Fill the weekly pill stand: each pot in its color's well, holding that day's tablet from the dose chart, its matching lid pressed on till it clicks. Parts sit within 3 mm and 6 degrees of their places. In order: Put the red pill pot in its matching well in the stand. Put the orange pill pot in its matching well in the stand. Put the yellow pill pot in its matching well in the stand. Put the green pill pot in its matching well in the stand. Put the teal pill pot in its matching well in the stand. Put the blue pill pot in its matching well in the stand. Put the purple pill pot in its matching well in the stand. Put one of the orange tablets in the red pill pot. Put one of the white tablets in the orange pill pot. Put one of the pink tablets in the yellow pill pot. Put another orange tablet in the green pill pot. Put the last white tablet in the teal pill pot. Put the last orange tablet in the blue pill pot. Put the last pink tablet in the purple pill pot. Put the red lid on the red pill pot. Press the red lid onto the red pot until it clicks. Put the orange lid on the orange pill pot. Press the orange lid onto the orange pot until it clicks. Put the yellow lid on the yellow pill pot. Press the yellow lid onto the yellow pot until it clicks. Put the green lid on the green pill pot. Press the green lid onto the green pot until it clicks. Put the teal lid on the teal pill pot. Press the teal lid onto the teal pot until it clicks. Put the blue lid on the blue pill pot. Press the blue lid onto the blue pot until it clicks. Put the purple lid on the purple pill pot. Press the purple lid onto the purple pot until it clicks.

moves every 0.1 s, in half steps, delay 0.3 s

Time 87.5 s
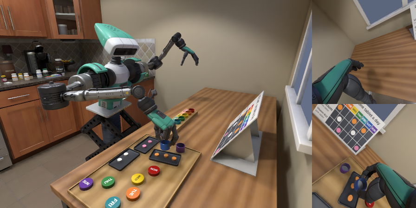C520 R511592401500600500592499460032t515523624i524570626m506571625r490541557l478541552e403546407 L565538584500600500400500501096t515512623i521394624m504394625r487393622l472396602e501541640

R521504605
R521506605
R521506605
R520506603e570490510
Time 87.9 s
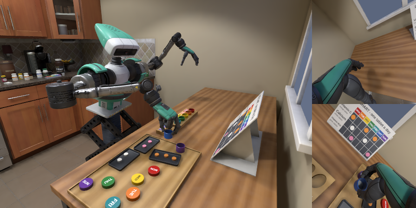C520 R516592424500600500592500460032t515523624i524570626m506571625r490542556l478542551e411545406 L565538584500600500400500501096t515512623i521394624m504394625r487393622l472396602e501541639

R520506599e573488515
R518504593e570492517
R515504573e558496518
R510502550
